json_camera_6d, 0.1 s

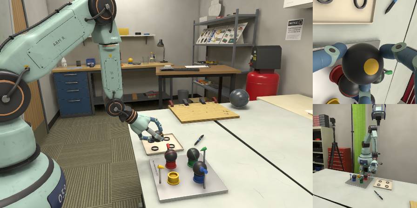R 6 143 924, 69 55 47, 73 -57 -39, 49, tips 0 -34 146, 26 15 146, -29 16 147. Base. Camera 522, -2 -96 -29
{"arm": {"position": [0.006, 0.143, 0.924], "rotation": [-0.051, -0.609, 0.791, 0.725, -0.567, -0.390], "gripper": 0.049, "thumb": [0.000, -0.034, 0.146], "index": [0.026, 0.015, 0.146], "middle": [-0.029, 0.016, 0.147]}, "base": [0.000, 0.000, 0.000]}

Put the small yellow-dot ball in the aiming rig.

{"arm": {"position": [0.014, 0.141, 0.896], "rotation": [-0.237, -0.466, 0.853, 0.702, -0.689, -0.181], "gripper": 0.034, "thumb": [0.000, -0.027, 0.144], "index": [0.016, 0.009, 0.143], "middle": [-0.017, 0.010, 0.143]}, "base": [0.000, 0.000, 0.000]}
